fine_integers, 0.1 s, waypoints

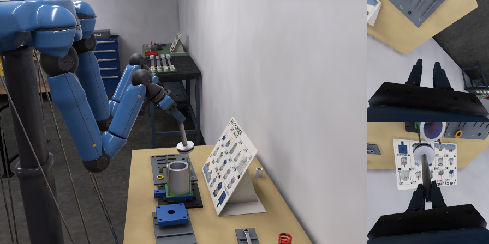R 456 -19 372, 60 25 -76, -34 94 4, 19. L 380 465 338, 40 33 -85, -64 77 0, 28. Base. Camera 369 -1449 843, 7 94 -32, 100 -8 -3
45590,-1862,37242,-4028,24126,2058,1940,38048,46544,33754,-8891,24574,2512,2850,0,0,0

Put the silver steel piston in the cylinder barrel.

45607,-1494,37386,-4042,24147,2003,43,37984,46840,33607,-8906,24742,2454,2850,-32,3658,-603
